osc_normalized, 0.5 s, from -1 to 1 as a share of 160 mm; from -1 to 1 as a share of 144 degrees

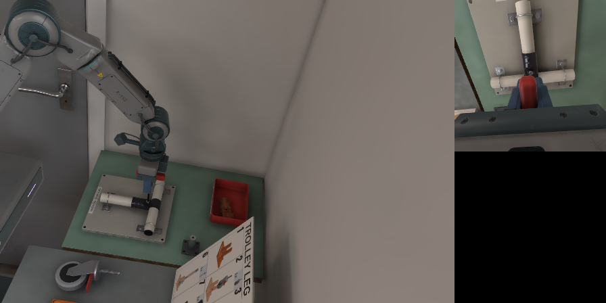R 486 177 109, 0 0 -100, -1 100 0, 17. Base. Camera 622 -705 1041, 5 76 -65, 98 10 19

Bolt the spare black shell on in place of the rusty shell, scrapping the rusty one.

[0.005, -0.010, -0.006, 0.003, 0.001, 0.162, 0.99, 0.000, 0.000, 0.000]
